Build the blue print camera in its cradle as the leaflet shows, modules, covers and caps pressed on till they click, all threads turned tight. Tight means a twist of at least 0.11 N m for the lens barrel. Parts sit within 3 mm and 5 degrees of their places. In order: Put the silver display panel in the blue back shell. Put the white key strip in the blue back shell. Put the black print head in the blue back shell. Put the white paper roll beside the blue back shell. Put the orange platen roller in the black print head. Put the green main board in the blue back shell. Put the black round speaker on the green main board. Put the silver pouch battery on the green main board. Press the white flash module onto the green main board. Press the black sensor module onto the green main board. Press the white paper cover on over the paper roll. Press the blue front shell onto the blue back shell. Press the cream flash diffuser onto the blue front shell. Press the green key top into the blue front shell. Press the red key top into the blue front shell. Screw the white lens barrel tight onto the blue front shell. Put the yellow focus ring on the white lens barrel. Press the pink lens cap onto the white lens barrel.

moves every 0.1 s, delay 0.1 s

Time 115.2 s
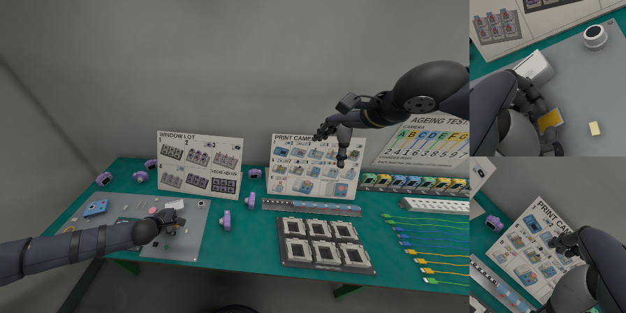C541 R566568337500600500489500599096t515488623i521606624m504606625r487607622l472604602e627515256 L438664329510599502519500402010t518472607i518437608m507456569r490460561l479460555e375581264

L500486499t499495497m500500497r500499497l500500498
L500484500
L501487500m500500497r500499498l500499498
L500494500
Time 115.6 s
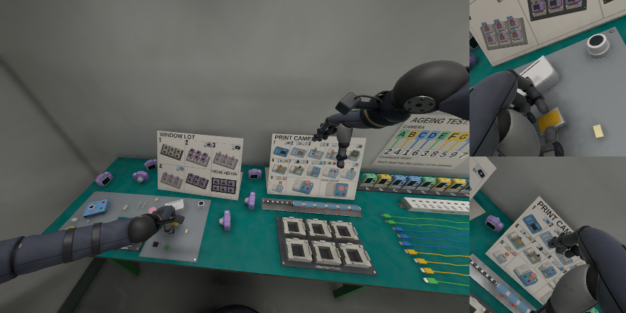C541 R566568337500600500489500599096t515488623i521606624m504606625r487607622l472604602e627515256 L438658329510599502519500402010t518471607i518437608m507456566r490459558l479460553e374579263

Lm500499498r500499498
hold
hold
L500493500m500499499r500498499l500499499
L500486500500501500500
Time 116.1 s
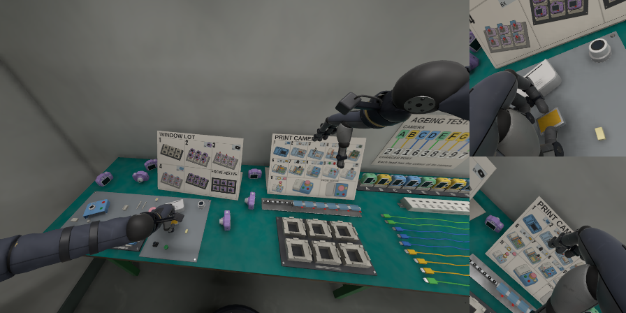C541 R566568337500600500489500599096t515488623i521606624m504606625r487607622l472604602e627515256 L438657329510599502519500402010t518471607i518437608m507456563r490458556l478459551e374578263

L496485498
L489486496500502500500
L479492493500504500500
L470497491500506500500
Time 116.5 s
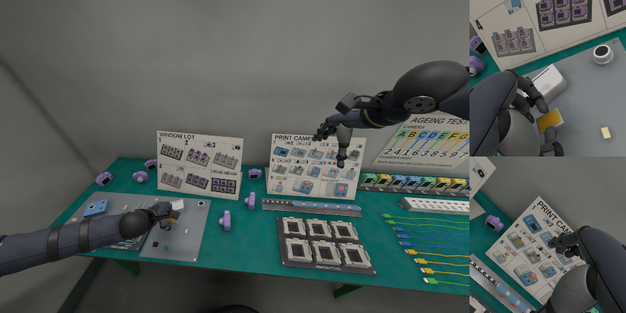C541 R566568337500600500489500599096t515488623i521606624m504606625r487607622l472604602e627515256 L436651328510599502517500401011t518471607i518437608m507455563r490457556l478458551e371575260

L461500488500508500500e484479466
L454500486500510500500
L452500484500510500500
L453500484500509500500
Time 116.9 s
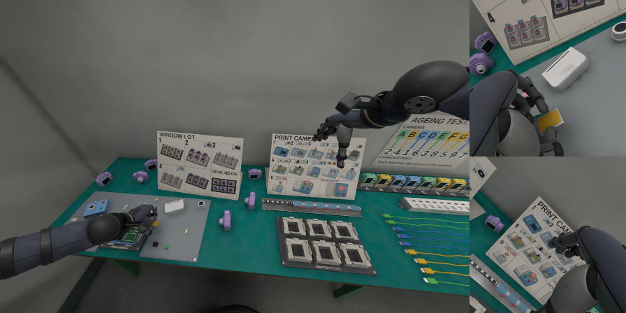C541 R566568337500600500489500599096t515488623i521606624m504606625r487607622l472604602e627515256 L420650323510599501505500400011t518471607i518437608m507455563r490457556l478458551e365567245

L459500487500508500500
L467501490500507500500
L479507494500504500500
L488513497499502500500
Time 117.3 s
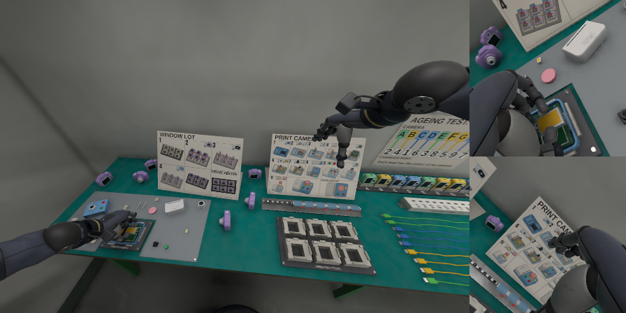C541 R566568337500600500489500599096t515488623i521606624m504606625r487607622l472604602e627515256 L401650317510599500493500400011t518471607i518437608m507455563r490457556l478458551e363561232

L495514499
L499513499
L500508499
hold
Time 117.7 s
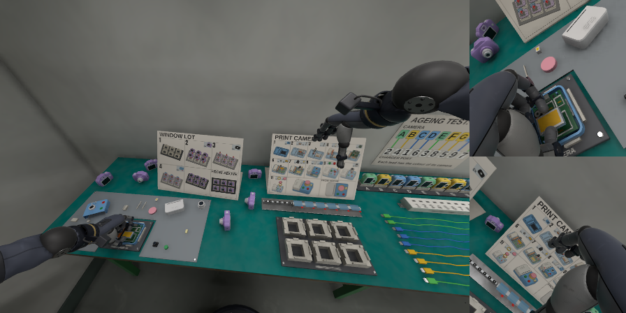C541 R566568337500600500489500599096t515488623i521606624m504606625r487607622l472604602e627515256 L398656316510599499491500400011t518471607i518437608m507455563r490457556l478458551e363562233

hold
hold
L500503500
L501506500
L501506500
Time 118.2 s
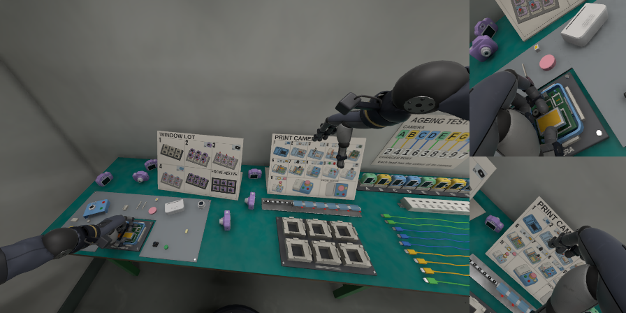C541 R566568337500600500489500599096t515488623i521606624m504606625r487607622l472604602e627515256 L398657316510599499491500400011t518471607i518437608m507455563r490457556l478458551e363563233

L500505501
L500504500
L500504500
hold
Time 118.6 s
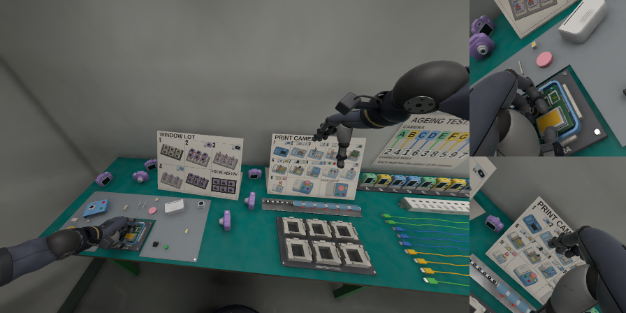C541 R566568337500600500489500599096t515488623i521606624m504606625r487607622l472604602e627515256 L398660316510599499491500400011t518471607i518437608m507455563r490457556l478458551e363564234

hold
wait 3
Lt498495497
hold
hold
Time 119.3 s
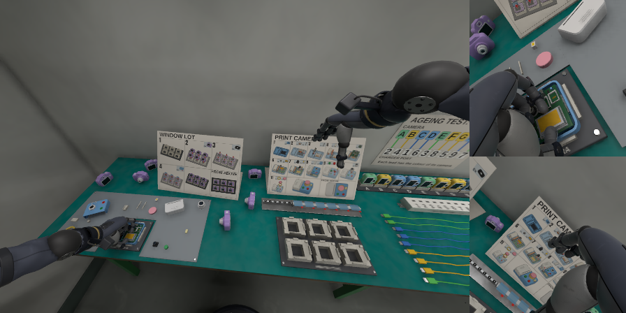C541 R566568337500600500489500599096t515488623i521606624m504606625r487607622l472604602e627515256 L398660316510599499491500400011t518471607i518437608m507455563r490457556l478458551e363564235

hold
hold
hold
hold
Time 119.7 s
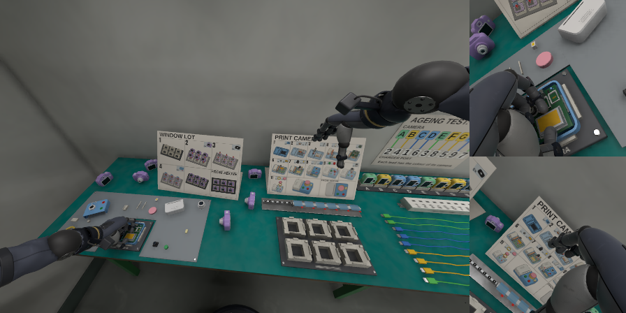C541 R566568337500600500489500599096t515488623i521606624m504606625r487607622l472604602e627515256 L398660316510599499491500400011t517471607i518437608m507455563r490457556l478458551e363564235

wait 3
L499501499t500498499i501504499
L499500499t500501500i500500501
Lt500502500i500498500
L500500500t500503500i500497500
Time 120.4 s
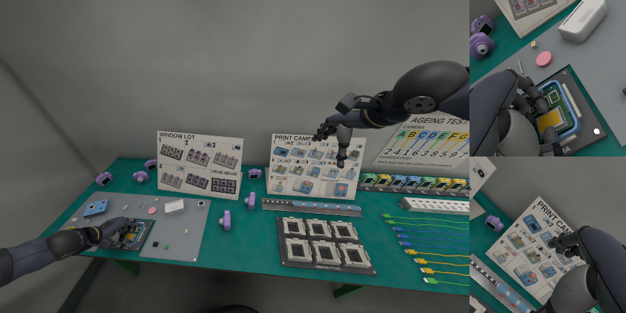C541 R566568337500600500489500599096t515488623i521606624m504606625r487607622l472604602e627515256 L398660316510599499491500400011t517472607i518437609m507455563r490457556l478458551e363564234

L500499500t499504500i499495499
Lt500502500m500501505r500501502l500501501
L500495500m500501506r500502506l501502505
L500492500m500500506r500502504l501503505
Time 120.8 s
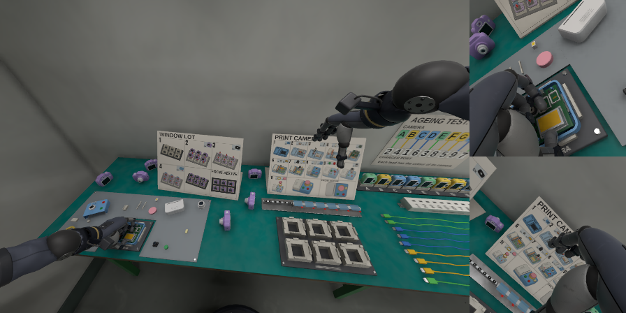C541 R566568337500600500489500599096t515488623i521606624m504606625r487607622l472604602e627515256 L398660316510599499491499400017t517475607i517432608m507456565r490457557l478458551e363564234

L500493500m500500506r500502507l501502506
L501495500t501495499i501504500m500501506r500501506l500501505
L501492501501498500500t500497499i500502499
L500489504501496500500t501495498i501504498m500501500r499500500l500499500
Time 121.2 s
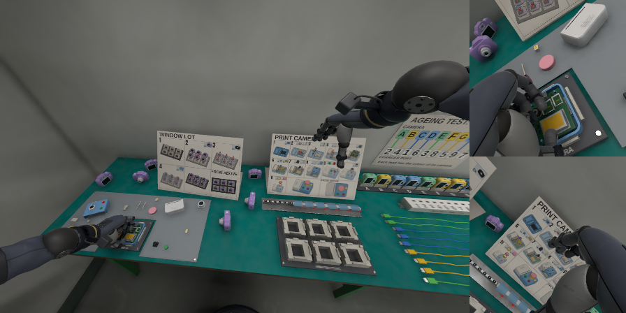C541 R566568337500600500489500599096t515488623i521606624m504606625r487607622l472604602e627515256 L398657316510599499491500400013t517473607i517434608m507456573r490460565l479461558e363563233

L502490512500490500500t500499500i500501500m500500501r500500501l500500501
L505492521499481500500t500500499i500502500m499500500r499500500l501500500
L507496533499470500500t500500501i500501501m499500501r500500501l501500501e505510533
L509499544501461500500i500501500e511517549
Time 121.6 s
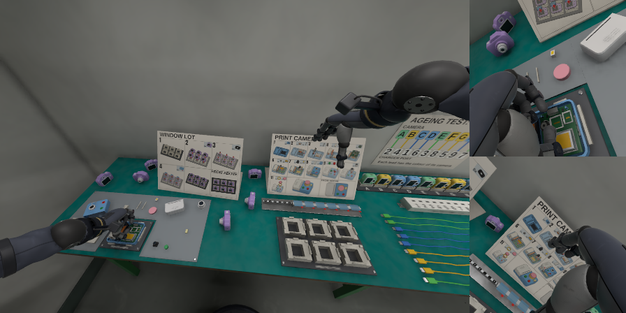C541 R566568337500600500489500599096t515488623i521606624m504606625r487607622l472604602e627515256 L400653323510599501514499401010t517471606i518436607m506457574r490460566l479461559e363564236

L510499551501455500500t500497499i500503499m500500498r500500498l500500499e519523560
L511500552501453500500t500499500i500501500m500500501r500500501l500501500e527524565
R500500500 L511500549501455500500t500497499i500503499m500500499r500500499l500500499e535521566
L510500545500459500500t500500501i500499501m500499502r500500501l500500501
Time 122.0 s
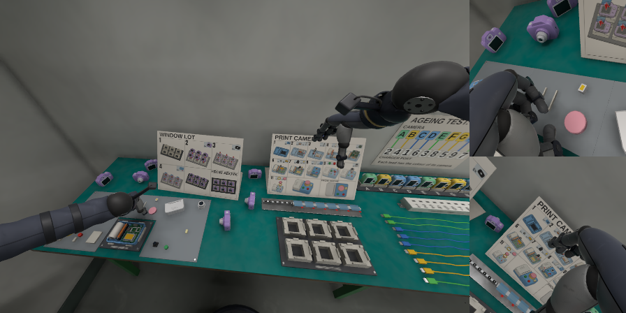C541 R566568337500600500489500599096t515488623i521606624m504606625r487607622l472604602e627515256 L404652345508599509573500431007t517469606i518437607m506457573r490460565l479461559e371572260

L508504535500468501500m500499501
L507508524500477501500
L504509513500487500500t500501500
L501509505500495500500
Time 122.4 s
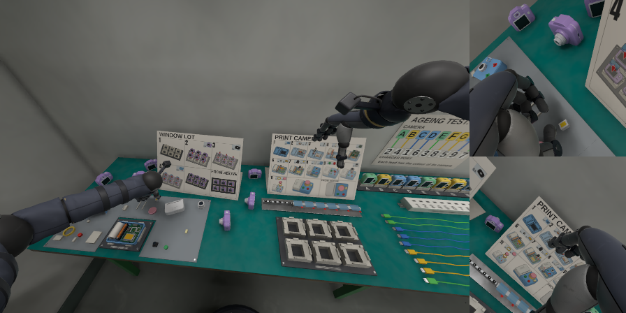C541 R566568337500600500489500599096t515488623i521606624m504606625r487607622l472604602e627514256 L407654359504599511595500469008t517469606i518436608m506456574r490460566l478461560e386580280

hold
L500502500
hold
R501500500
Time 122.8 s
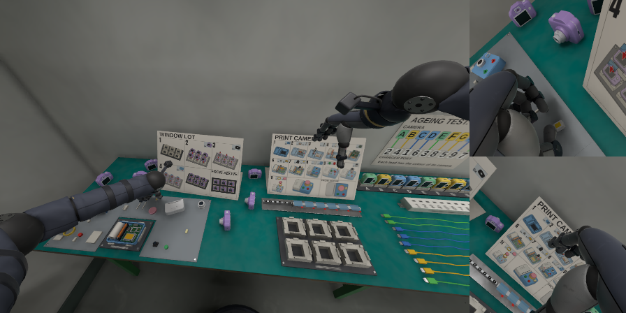C541 R566568337500600500489500599096t515488623i521606624m504606625r487607622l472604602e627514256 L407657360503599512596500471009t517470606i518436608m506456574r490460566l478461560e389581282

L500501500
L500508500500499500500
L499515500500498500500
L499515501
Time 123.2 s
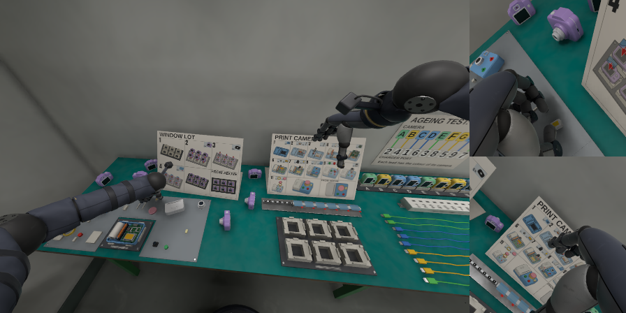C541 R566568337500600500489500599096t515488623i521606624m504606625r487607622l472604602e627515256 L407659359503599511596500472009t517470606i518436608m506456574r490460566l478461560e389582283

L500511501
R499500500 L500508499
L500505499
hold
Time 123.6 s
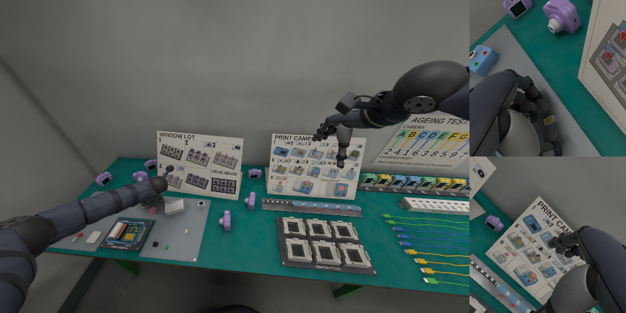C541 R566568337500600500489500599096t515488623i521606624m504606625r487607622l472604602e627514256 L407664359503599511596500473009t517470606i518436608m506456574r490460566l478461560e391585283

R501500500
R501500500 Lt500496500i500504500
Lt500495500i500505500
Li500505500
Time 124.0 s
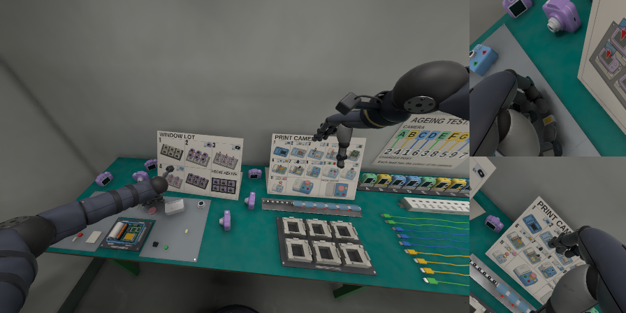C541 R566568337500600500489500599096t515488623i521606624m504606625r487607622l472604602e627515256 L407664360503599512596500473006t517468606i518438608m506456574r490460566l478461560e391585283

Li501505500
Li501505500
Lt500499500i501505500
Lt500498500i500505500
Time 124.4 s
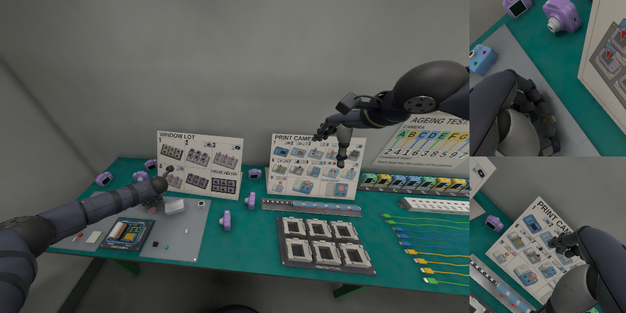C541 R566568337500600500489500599096t515488623i521606624m504606625r487607622l472604602e627515256 L407664360503599512596500473000t517465606i519443608m506456574r490460566l478461560e391585283

Lt500500499i500502498
Lt501495497i501506496m500500498r500500498l501500498
Lt502491494i502509493m500500497r500500497
Lt502489494i502509494m500500497l501500497
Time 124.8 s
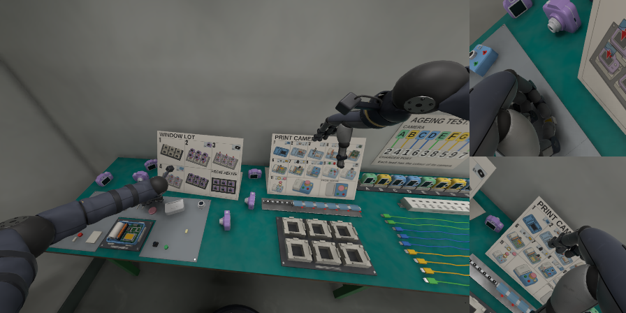C541 R566568337500600500489500599096t515488623i521606624m504606625r487607622l472604602e627515256 L407664360503599512596500473000t517465606i519445608m506456573r490460565l479461559e391585283

L500499500t501488494i502511494m500500497r500500497l501500497
L500496500t501488494m500500497r500500497
L500492500m500500497l500500498e498493502
L500488500m500500497r500500497l500500498
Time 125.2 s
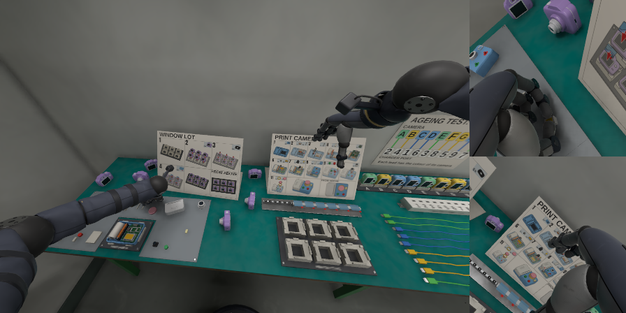C541 R566568337500600500489500599096t515488623i521606624m504606625r487607622l472604602e627515256 L407663360503599512596500473000t518465606i521445609m506456569r490460561l479461555e391585283

L500485500
L500484500m500500497r500499497l500499498
L500490500
Lm500500497r500499498l500499498
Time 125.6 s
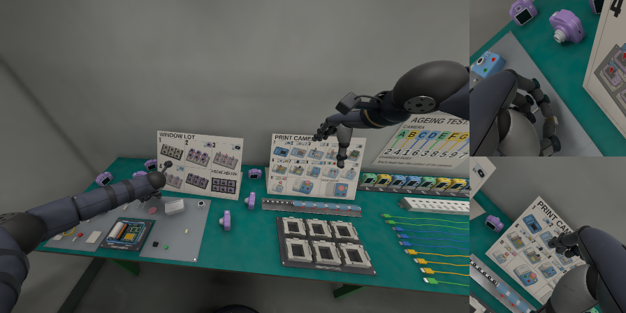C541 R566568337500600500489500599096t515488623i521606624m504606625r487607622l472604602e627515256 L407657360503599512596500473000t518465607i521445609m506456566r490460558l479460553e389581283

hold
hold
L500495498m500499499r500499499l500499499
L500491496500499500500
L499491490500497500500
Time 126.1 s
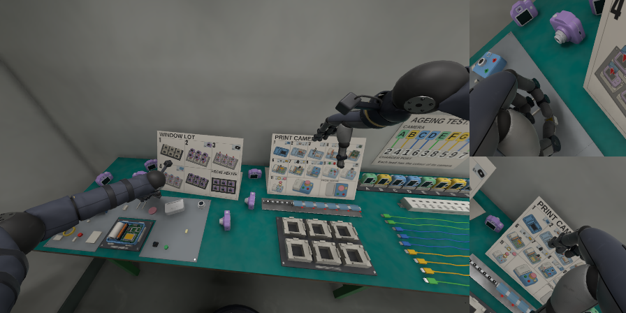C541 R566568337500600500489500599096t515488623i521606624m504606625r487607622l472604602e627515256 L407656359503599512596500473000t518465607i521445609m506456563r490459557l478459551e389581282

L498493481500496500500r499498499
L497496470500494500500
L496499462500491500500e485498483
L495501457500490500500e485497482
